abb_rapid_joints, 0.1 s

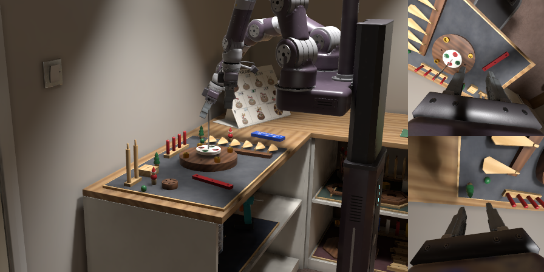R joints 19 68 24 49 40 26 -75, 626 -311 136, 38 17 -91, -39 92 1, 46. L joints -29 15 32 110 -8 20 63, 357 36 282, 7 2 -100, -44 90 -1, 48. Torso joints 841. Base. Camera -409 1840 728, 42 -87 -28, -90 -43 0
T_ROB_R: MoveAbsJ [18.5,67.7,23.6,49.1,40.0,26.4,-75.3], vmax, fine, tool0;
T_ROB_R: g_MoveTo 46.1;
T_ROB_L: MoveAbsJ [-29.1,15.0,32.0,109.8,-8.1,20.3,62.9], vmax, fine, tool0;
T_ROB_L: g_MoveTo 48.1;
Set_torso [841.4];
Set_base [0.0,0.0,0.0];

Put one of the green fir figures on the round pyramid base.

T_ROB_R: MoveAbsJ [19.4,76.2,21.0,40.3,42.9,28.4,-79.6], vmax, fine, tool0;
T_ROB_L: MoveAbsJ [-27.1,8.2,34.3,118.5,-4.3,18.1,66.9], vmax, fine, tool0;
T_ROB_L: g_MoveTo 54.0;
Set_base [0.1,0.1,0.0];
